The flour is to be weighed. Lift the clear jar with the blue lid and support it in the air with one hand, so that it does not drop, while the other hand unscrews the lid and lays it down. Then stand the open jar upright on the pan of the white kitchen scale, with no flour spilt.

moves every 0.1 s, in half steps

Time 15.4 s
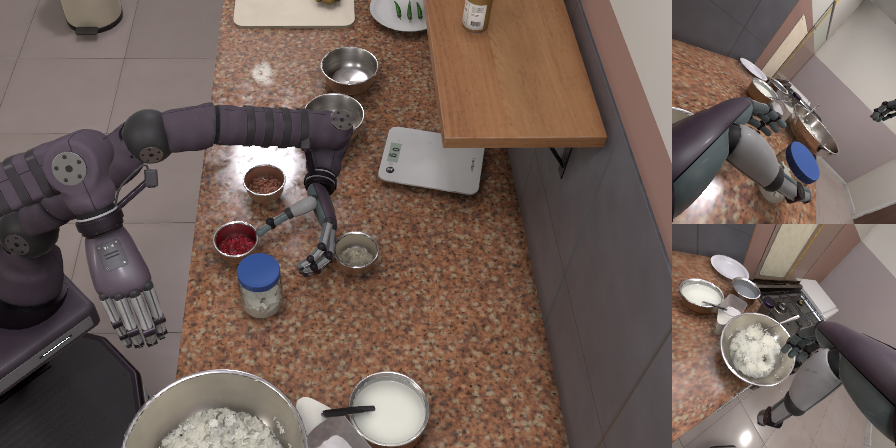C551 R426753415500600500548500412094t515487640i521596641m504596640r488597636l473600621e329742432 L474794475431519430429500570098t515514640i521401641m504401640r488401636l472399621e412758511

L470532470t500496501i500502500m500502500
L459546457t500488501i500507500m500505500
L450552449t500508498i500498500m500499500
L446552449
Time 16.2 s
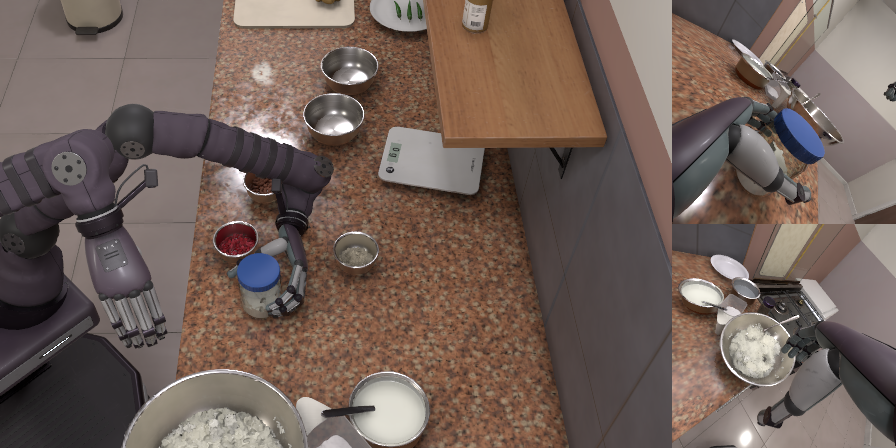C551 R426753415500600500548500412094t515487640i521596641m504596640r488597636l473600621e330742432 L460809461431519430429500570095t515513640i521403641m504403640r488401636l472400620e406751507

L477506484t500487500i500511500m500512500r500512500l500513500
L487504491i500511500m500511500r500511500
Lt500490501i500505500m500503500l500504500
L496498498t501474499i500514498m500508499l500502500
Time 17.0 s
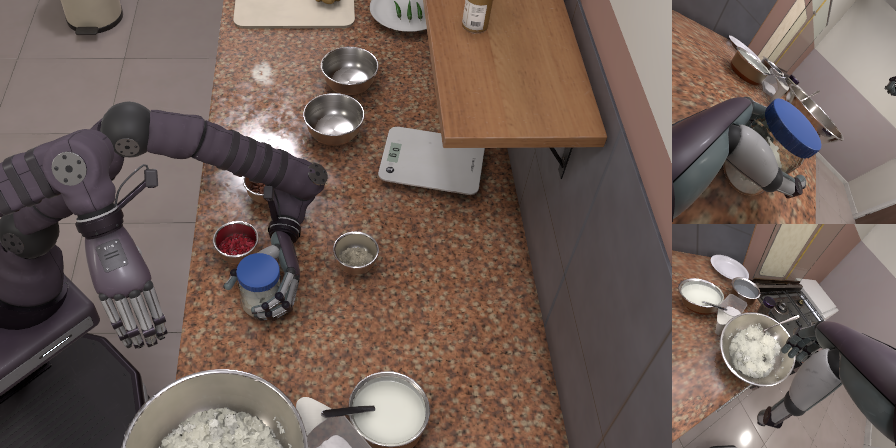C551 R426753415500600500548500412094t515487640i521596641m504596640r488597636l473600621e330742432 L457810458431519430429500570065t515500640i521421641m504420640r488418636l472412620e405749507

Lt500501500i500498500m500505500r500505500
Lm500505500r500505500
Lm500505500r500505500
Lm500505500r500505500
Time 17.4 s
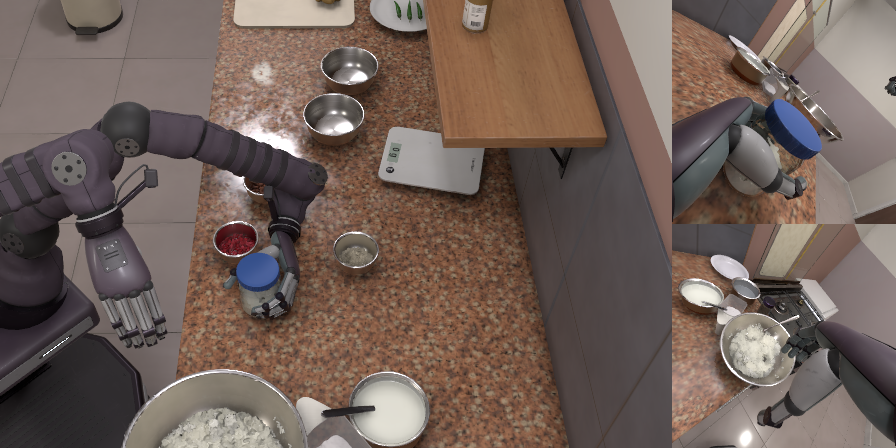C551 R426753415500600500548500412094t515487640i521596641m504596640r488597636l473600621e330742432 L457810458431519430429500570063t515501640i521419641m504427641r488424636l472412620e405749507

Lm500505500r500499500
Lm500505500
Lm500505500
Lm500505500
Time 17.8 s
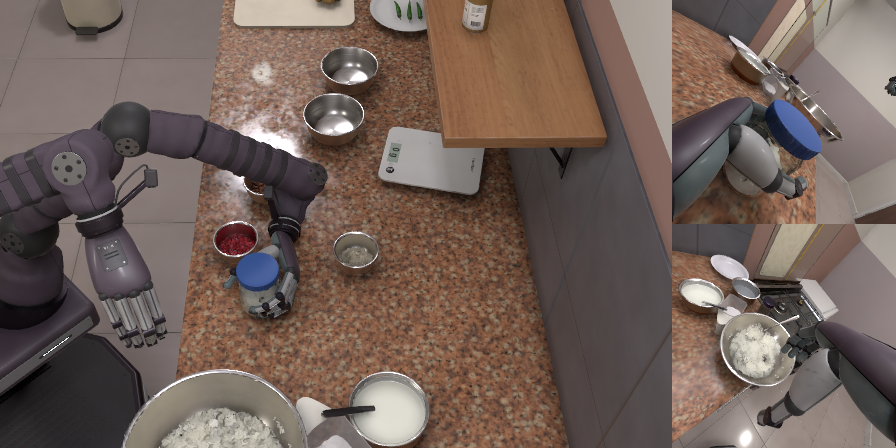C551 R426753415500600500548500412094t515487640i521596641m504596640r488597636l473600621e330742432 L457810458431519430429500570060t515501640i521419641m504433641r488423636l472412620e405749507

Lm500505500
Lm500506500
Lm500506500
Lm500507499
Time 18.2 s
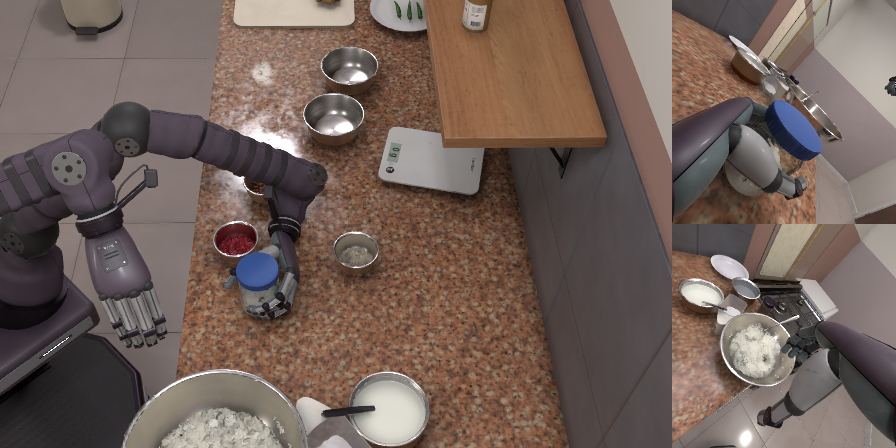C551 R426753415500600500548500412094t515487640i521596641m504596640r488597636l473600621e330742432 L457810458431519430429500570058t515501640i521419641m504437642r488423636l472412620e405749507

Lm500507499
Lm500508499
Lm500505498
Lt501483500i500509499m500507496r500502499l500502500
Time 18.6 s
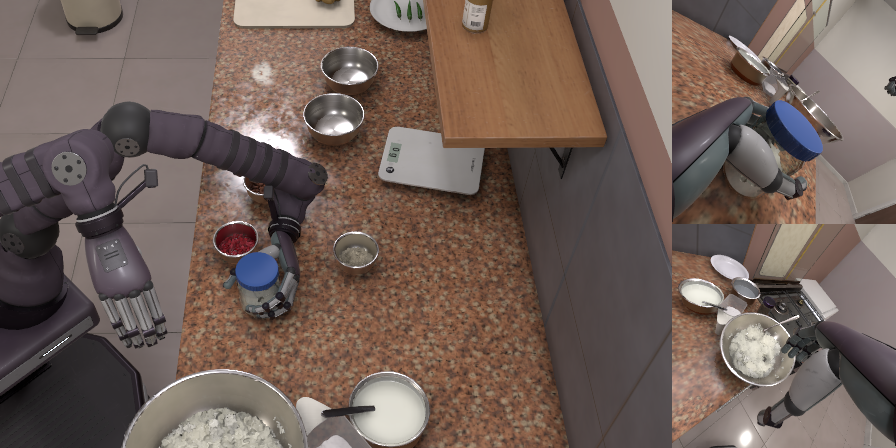C551 R426753415500600500548500412094t515487640i521596641m504596640r488597636l473600621e330742432 L457810458431519430429500570057t515501640i521419641m504440643r488423636l472412620e405749507

Lt502465497i499518497m500511494r500504499
Lt502454492i499523494m500516492r500506499l500503500
Lt501464493i499515496m501520490r500507499l500504500
Lt500468494i500512497r501508499l500505500
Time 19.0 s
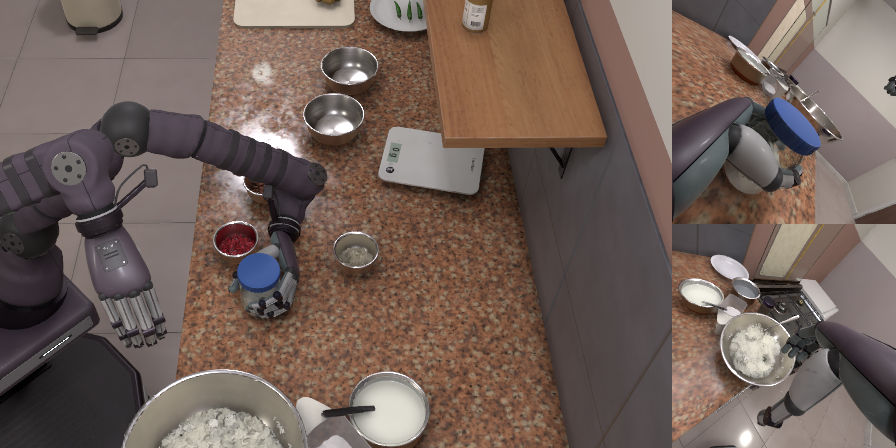C551 R426753415500600500548500412094t515487640i521596641m504596640r488597636l473600621e330742432 L456810458431519430429500570035t517485638i520431638m504439642r487425635l472414620e405749507

Lt499470495
hold
hold
R498502506 L494490496500498500500
R503510514 L489480491500494500500
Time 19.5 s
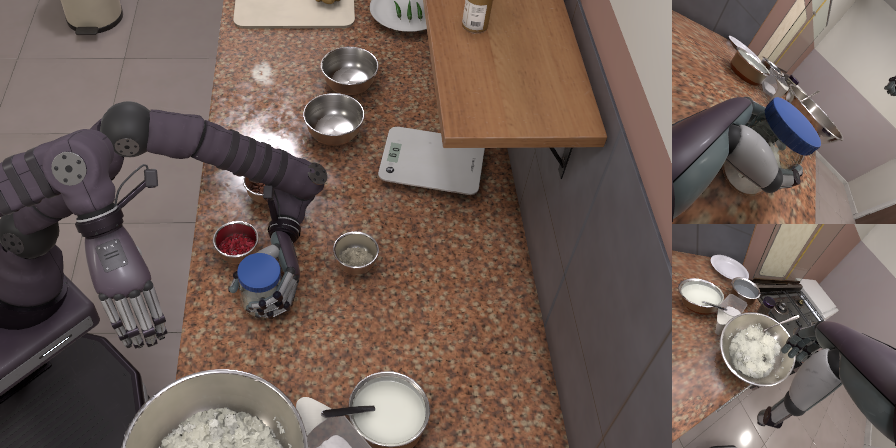C551 R426753415500600500548500412094t515487640i521596641m504596640r488597636l473600621e330742432 L456810458431519430429500570035t517485638i521431638m504439641r488425636l472415620e405749507

R508520528 L479466479500490500500
R513530537 L468456470500484500500t498470494r500508498l501505500
R517540549 L455452457500476500500
R522546559 L446452445500470500500
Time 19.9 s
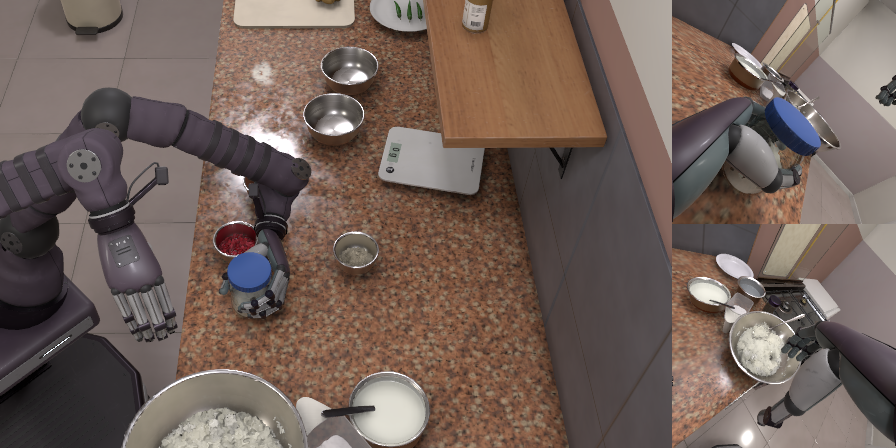C551 R429758421500600500548500412094t515487640i521596641m504596640r488597636l473600621e331743435 L452804453438519424422500563034t516484638i521431638m504439641r488426636l472415620e396742509

R524548565 L438458438500466498500
R526550564 L433466434502464498500
R526548560 L431476434502464498500
R522546557 L435482434502464500500
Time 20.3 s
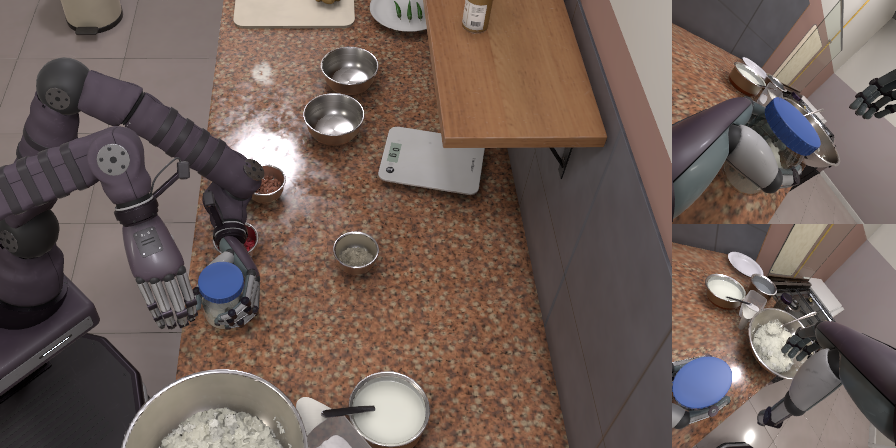C551 R435767432500600500548500412094t515487640i521596641m504596640r488597636l473600621e334747440 L442798440456519412411500545034t516484638i521431638m504439641r487426636l472414620e376733518

R517538547 L444490446500470500500
R512528535 L457494459502478500500t497471495i500511499
R507516522 L472496476502486500500
R503506512 L485496487
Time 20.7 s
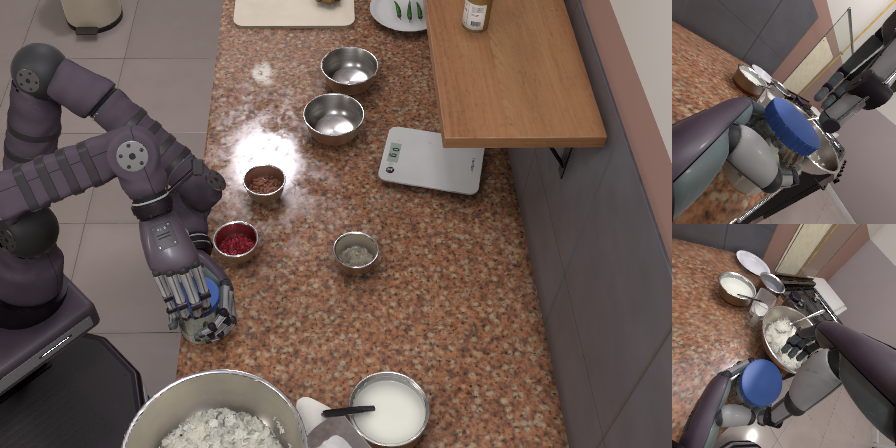C551 R438773439500600500548500412094t515487640i521596641m504596640r488597636l473600621e337751444 L435797432470519406405500530035t515484638i521430639m504439641r487425636l472414620e366731524

L492498495500496500500
L496498498
hold
hold
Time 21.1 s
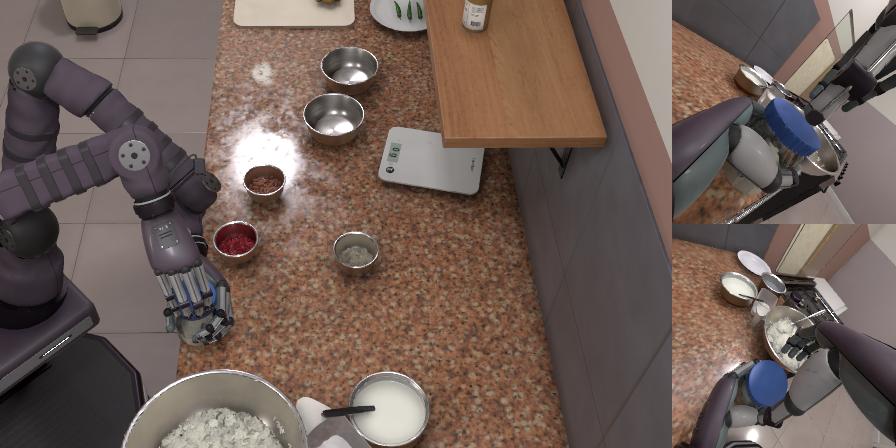C551 R438774440500600500548500412094t515487640i521596641m504596640r488597636l473600621e338751445 L434797432472519406404500529035t515485638i521430639m504439641r487425636l472414620e365731524

hold
hold
L494496500
hold
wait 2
